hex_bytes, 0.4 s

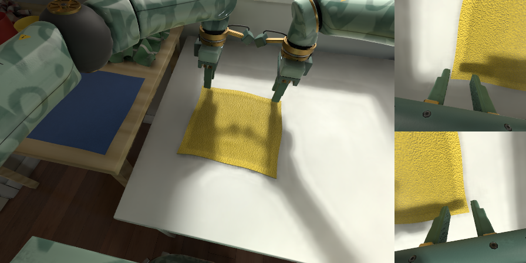R 227 403 390, -1 100 -6, 26 6 96, 36. L 36 401 441, -3 100 -7, -26 -7 -96, 34. Base. Head 12 57. Camera 447, 0 84 54, 100 0 0

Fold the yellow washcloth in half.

7FB807898800800800ACF80E7F8899800800800AFE800800800800800
